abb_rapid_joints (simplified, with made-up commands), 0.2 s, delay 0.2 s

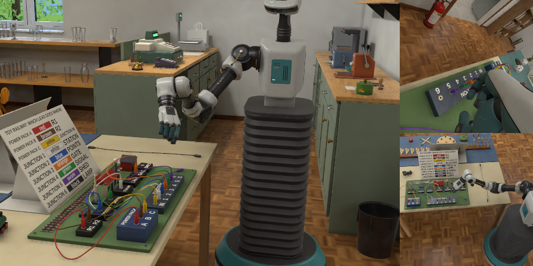R joints 39 30 91 42 -88 -31, 590 -384 912, 10 -14 -99, 85 53 1, 12, tips 17 28 106, 17 66 108, 7 44 74, -10 40 66, -21 39 60. Torso joints 294. Base. Camera 2226 36 1416, -95 -18 -26, -19 98 2
MoveAbsJ [39.3,30.2,90.5,42.3,-88.3,-31.4], v10, fine, tool0;
g_MoveTo 11.5;
Set_thumb [17.3,28.3,106.0];
Set_index [17.4,65.9,107.8];
Set_middle [6.6,43.8,73.8];
Set_ring [-9.8,40.0,66.1];
Set_little [-21.0,39.0,59.6];
Set_torso [293.6];
Set_base [0.0,0.0,0.0];

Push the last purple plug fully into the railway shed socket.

MoveAbsJ [45.9,36.3,75.3,59.6,-92.9,-29.7], v400, fine, tool0;
g_MoveTo 11.2;
Set_index [17.5,66.0,107.8];
Set_middle [6.6,43.6,73.5];
Set_ring [-9.9,40.4,65.4];
Set_little [-20.8,39.4,59.3];
